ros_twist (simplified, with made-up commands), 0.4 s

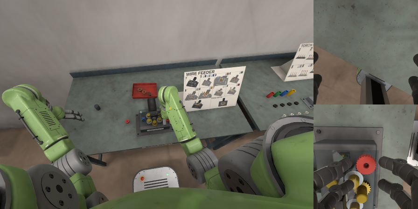R 417 -109 126, -1 -1 -100, -100 -4 1, 36, tips 18 -26 146, 18 26 146, -18 26 147, -18 -26 146. L 419 423 216, 0 0 -100, 49 -87 0, 126, tips 18 74 147, 18 -74 147, -18 -74 147, -18 74 147. Base. Head -8 58. Camera 101 -9 825, 52 -8 -85, -14 -99 0

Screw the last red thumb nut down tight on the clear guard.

right_twist: {linear: {x: 0.006, y: 0.023, z: 0.058}, angular: {x: 0.01, y: -0.02, z: 0.15}}
right_gripper: {position: 0.036}
right_thumb: {thumb_x: 0.000, thumb_y: 0.000, thumb_z: 0.000}
right_index: {index_x: 0.000, index_y: 0.000, index_z: 0.000}
right_middle: {middle_x: 0.000, middle_y: 0.000, middle_z: 0.000}
right_ring: {ring_x: 0.000, ring_y: 0.000, ring_z: 0.000}
left_twist: {linear: {x: 0.000, y: 0.000, z: 0.000}, angular: {x: 0.00, y: 0.00, z: 0.00}}
left_gripper: {position: 0.126}
left_thumb: {thumb_x: 0.000, thumb_y: 0.000, thumb_z: 0.000}
left_index: {index_x: 0.000, index_y: 0.000, index_z: 0.000}
left_middle: {middle_x: 0.000, middle_y: 0.000, middle_z: 0.000}
left_ring: {ring_x: 0.000, ring_y: 0.000, ring_z: 0.000}
cmd_vel: {linear: {x: 0.000, y: 0.000}, angular: {z: 0.000}}
head: {pan: 0.00, tilt: 0.00}
